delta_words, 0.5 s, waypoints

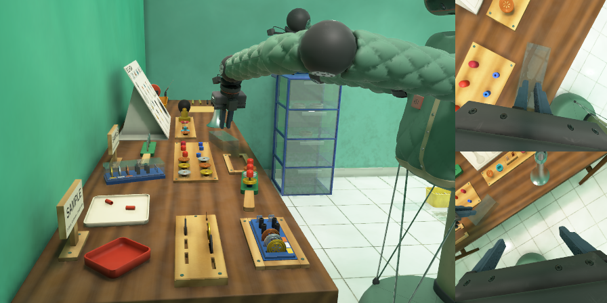R 192 140 1629, -33 94 8, 23 0 97, 110. L -3 304 1423, -11 95 29, 93 0 36, 13. Base. Camera 383, 1 27 96, 100 -2 0

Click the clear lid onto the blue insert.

R right 0 L down 10 away 3 tipaway 0 open 63 B500500500
